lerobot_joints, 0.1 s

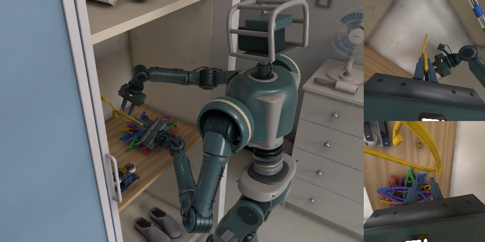R joints 73 -8 -58 51 48 -81 -54, 618 83 219, 33 20 -92, 91 18 37, 28. L joints -7 32 -27 133 -60 -41 -74, 458 189 283, 98 -2 19, -12 -86 50, 6. Torso joints 459. Base. Camera -388 1064 1084, 48 -68 -55, -82 -57 -1
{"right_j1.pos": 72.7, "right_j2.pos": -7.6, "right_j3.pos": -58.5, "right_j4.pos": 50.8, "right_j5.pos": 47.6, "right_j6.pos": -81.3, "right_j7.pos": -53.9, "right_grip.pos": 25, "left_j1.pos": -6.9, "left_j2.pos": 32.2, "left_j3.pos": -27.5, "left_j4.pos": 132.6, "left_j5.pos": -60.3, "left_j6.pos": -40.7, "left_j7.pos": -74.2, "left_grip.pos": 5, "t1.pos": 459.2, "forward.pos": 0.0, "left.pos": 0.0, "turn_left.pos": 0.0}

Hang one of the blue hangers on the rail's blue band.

{"right_j1.pos": 69.6, "right_j2.pos": -8.2, "right_j3.pos": -61.3, "right_j4.pos": 53.1, "right_j5.pos": 37.2, "right_j6.pos": -83.3, "right_j7.pos": -29.2, "right_grip.pos": 25, "left_j1.pos": -3.3, "left_j2.pos": 32.9, "left_j3.pos": -28.1, "left_j4.pos": 132.3, "left_j5.pos": -70.2, "left_j6.pos": -39.9, "left_j7.pos": -76.6, "left_grip.pos": 0, "t1.pos": 459.1, "forward.pos": -0.2, "left.pos": 0.1, "turn_left.pos": 0.0}
